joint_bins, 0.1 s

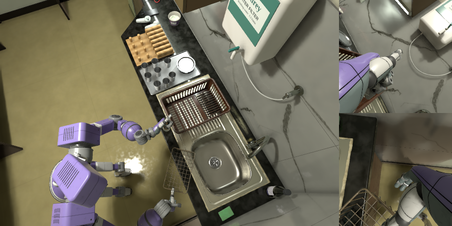R joints 66 36 -34 104 53 -105 140, 528 -161 941, 24 66 -71, -2 -73 -69, 81, tips 15 -1 124, 21 95 126, 4 95 125, -12 96 122. L joints 43 31 -23 126 146 65 -36, 584 219 1140, 95 -32 6, -31 -95 -5, 0, tips 65 -95 80, 22 -40 59, 5 -39 58, -12 -37 51. Torso joints 448. Base. Camera 537 -127 2293, 1 35 -94, 100 -9 -2

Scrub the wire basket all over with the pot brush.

129 122 126 122 126 125 137 216 128 128 128 128 128 128 128 128 128 128 128 128 128 128 128 128 128 128 128 0 128 128 128 128 128 128 128 128 128 128 128 128 128 128 128 128
